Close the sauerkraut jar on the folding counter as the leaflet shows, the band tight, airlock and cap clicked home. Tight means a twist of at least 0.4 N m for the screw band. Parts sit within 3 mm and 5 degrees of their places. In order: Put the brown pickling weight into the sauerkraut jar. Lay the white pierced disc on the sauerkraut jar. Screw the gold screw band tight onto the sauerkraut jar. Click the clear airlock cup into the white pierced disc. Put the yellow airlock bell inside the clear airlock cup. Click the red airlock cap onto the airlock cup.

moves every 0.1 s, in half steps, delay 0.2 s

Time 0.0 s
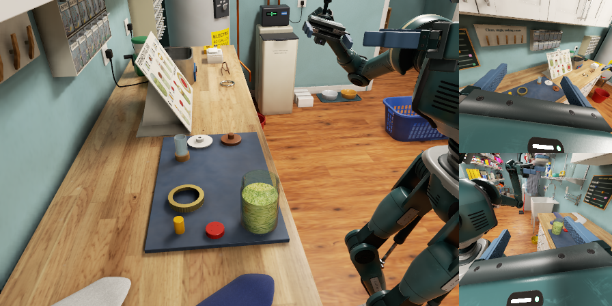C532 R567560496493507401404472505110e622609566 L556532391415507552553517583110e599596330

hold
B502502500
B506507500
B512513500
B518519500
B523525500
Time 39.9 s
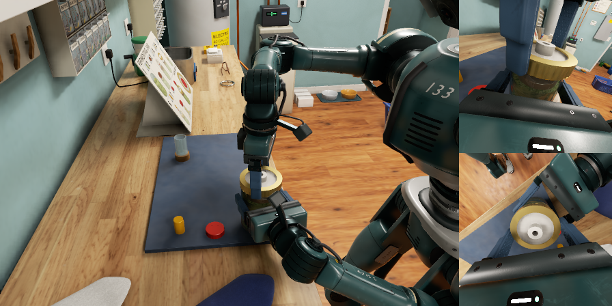C532 R511608396500600502465501406090e526562468 L511618400470508595596501530085e596643337

R500500498502606498500
R500500498502606498500
R500500500502608496500
R500500500502608496500
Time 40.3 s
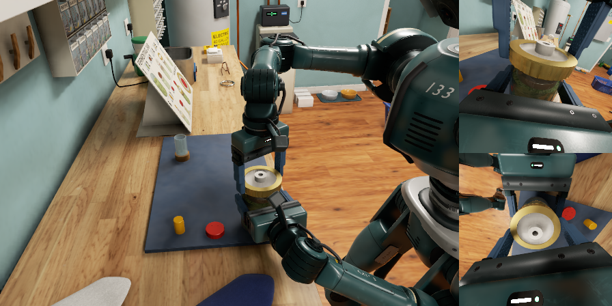C532 R510608396500600500406500465090e526561469 L511618400470508595595500530085e596643337

R500500500502606496500
R500500498502606496500
R500500500502608494500
R500500498500608496500
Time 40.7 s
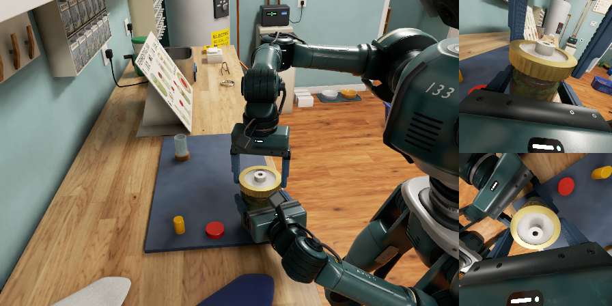C532 R510608396500600500405500531090e526560469 L511618400470508595595500530085e596643337

R500500498498606496500
R500500498498606498500
R498500500498608498500e502490506
R498500500498608498500
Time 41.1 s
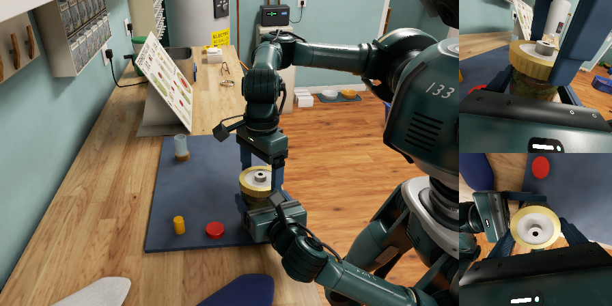C532 R511609396500600500453500588090e526559469 L511618401470509595595500530085e596643337

R498500500498608498500
R498500500500604498500
R498500500500586498500
R498500502500562500500
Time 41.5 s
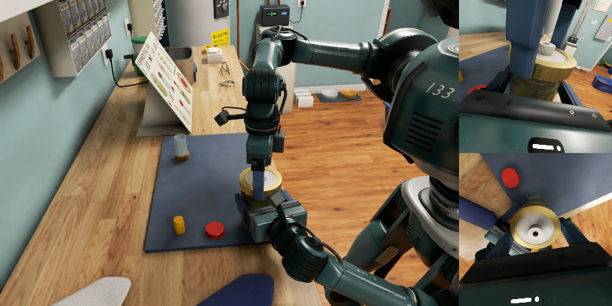C532 R511609396500600499528501596090e527557470 L511618401470509595595501530085e596643337

R498500502500540500500
R498500502500526500500
R498500502500518500500
R498500502500516500500
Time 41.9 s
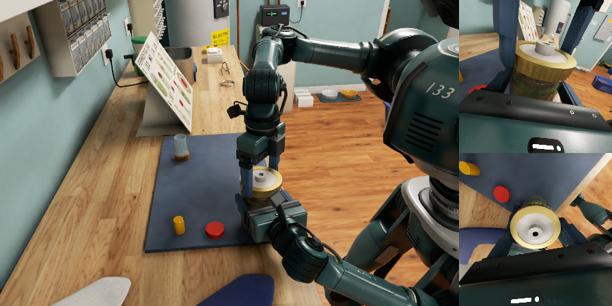C532 R511609396499600498563502577090e527556470 L511618401470508595595501530085e596643337

R498500502500516500500
R498500502500516500500
R498500502500516500500
R498500502502516500500
